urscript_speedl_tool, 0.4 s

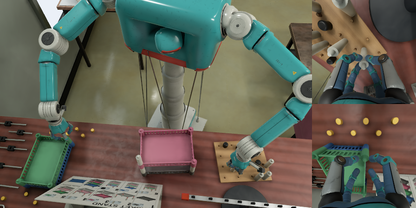R -509 1044 494, -8 99 -8, 62 -2 -78, 35, tips 0 -24 123, 24 0 123, 0 24 123, -24 0 123. L 302 1086 342, -1 100 0, 10 0 -99, 14, tips 0 13 121, 14 0 122, 0 -14 122, -14 0 121. Base. Camera 1168, -5 85 53, 100 6 0

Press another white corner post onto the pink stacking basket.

speedl(in_tool([0.000, 0.000, 0.000, 0.00, 0.00, 0.00]), a=5) # right
rq_move(184) # right
set_thumb([0.000, 0.000, 0.000]) # right
set_index([0.000, 0.000, 0.000]) # right
set_middle([0.000, 0.000, 0.000]) # right
set_ring([0.000, 0.000, 0.000]) # right
speedl(in_tool([0.000, 0.000, -0.069, 0.00, 0.00, 0.00]), a=5) # left
rq_move(255) # left
set_thumb([0.000, 0.000, 0.000]) # left
set_index([0.000, 0.000, 0.000]) # left
set_middle([0.000, 0.000, 0.000]) # left
set_ring([0.000, 0.000, 0.000]) # left
set_base([0.000, 0.000, 0.000])
